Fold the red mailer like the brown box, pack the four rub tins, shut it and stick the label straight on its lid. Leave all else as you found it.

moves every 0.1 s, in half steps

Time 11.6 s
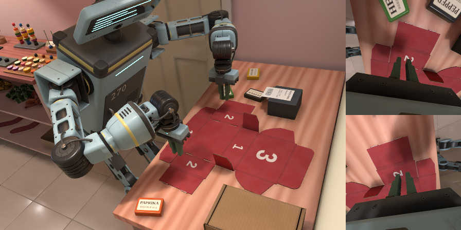C536 R472683444505600503420502560014e402642407 L525684522499600495585498448014e532630601

R392568524488506510500e436520488 L439568591511494495500e491526559
R433574520e459526496 L459574558508498498500e491528532
R469568509 L481568527
R490548501501500502500 L493548506502500499500
R498530501 L498528501
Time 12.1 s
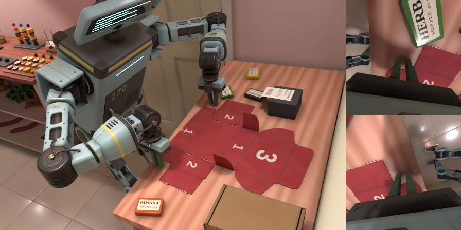C536 R456700447501600498421502562014e391648406 L516701535503600500586498450014e531637609

R501514502 L500512500
hold
hold
R508504519 L488506487
R514502533 L478502475
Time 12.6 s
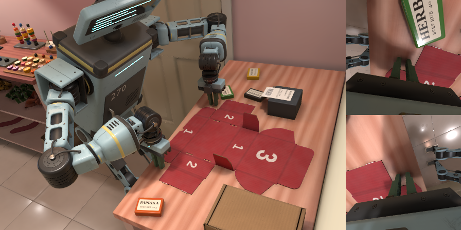C536 R456701448500600498421502562014e393649406 L515701535503600501586498450014e531637608

R515500531 L477500473
R511500517 L487498483500498500500
L493498490
hold
hold
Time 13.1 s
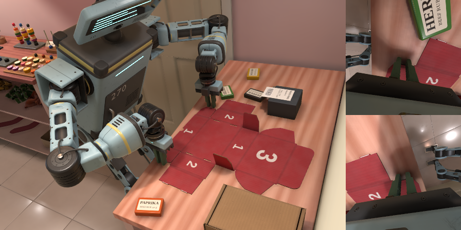C536 R458701452499600497421502562014e397650407 L513701532504600503587498450014e532638604

R507496508516500512500 L495496489504500520500
R507494508531500526500 L495494489512500540500
R507492510543500533500 L495490489515500552500
R506488513548496529500 L491486490510504555500
R507474517547484505500 L487474485487514546500e498506507
